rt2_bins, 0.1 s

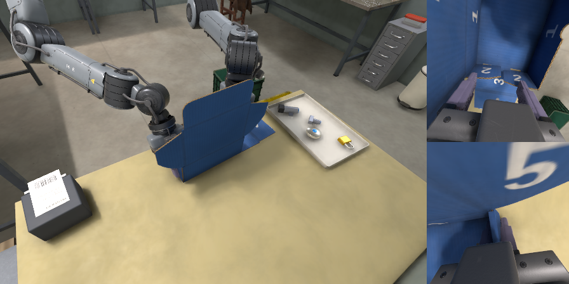R 644 -97 26, 52 2 -86, 4 -100 0, 14. L 602 106 84, 2 0 -100, -100 -4 -2, 77. Base. Camera 974 -210 555, -54 36 -76, 52 86 4

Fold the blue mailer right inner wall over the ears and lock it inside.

0 128 128 132 128 128 130 176 128 128 128 128 128 128 43 128 128 128
